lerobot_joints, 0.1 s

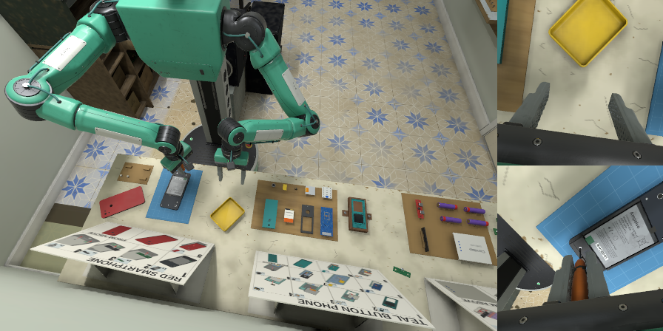R joints 93 11 -114 105 -92 67 32, 457 35 883, -1 -1 -100, 89 -46 -1, 15. L joints 24 38 -30 130 -143 107 46, 490 237 918, 34 -1 -94, -2 -100 0, 71. Torso joints 662. Base. Camera 877 368 1751, -48 -8 -88, -14 99 -2
{"right_j1.pos": 93.3, "right_j2.pos": 10.6, "right_j3.pos": -113.6, "right_j4.pos": 105.3, "right_j5.pos": -92.4, "right_j6.pos": 67.2, "right_j7.pos": 31.8, "right_grip.pos": 13, "left_j1.pos": 23.6, "left_j2.pos": 38.4, "left_j3.pos": -29.6, "left_j4.pos": 129.6, "left_j5.pos": -142.9, "left_j6.pos": 107.1, "left_j7.pos": 45.8, "left_grip.pos": 65, "t1.pos": 661.6, "forward.pos": 0.0, "left.pos": 0.0, "turn_left.pos": 0.0}

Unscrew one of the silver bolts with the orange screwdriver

{"right_j1.pos": 93.6, "right_j2.pos": 10.1, "right_j3.pos": -115.4, "right_j4.pos": 105.1, "right_j5.pos": -93.0, "right_j6.pos": 65.2, "right_j7.pos": 1.7, "right_grip.pos": 0, "left_j1.pos": 24.6, "left_j2.pos": 38.2, "left_j3.pos": -29.2, "left_j4.pos": 129.7, "left_j5.pos": -142.0, "left_j6.pos": 108.3, "left_j7.pos": 45.9, "left_grip.pos": 65, "t1.pos": 653.3, "forward.pos": 0.0, "left.pos": -0.1, "turn_left.pos": 0.0}
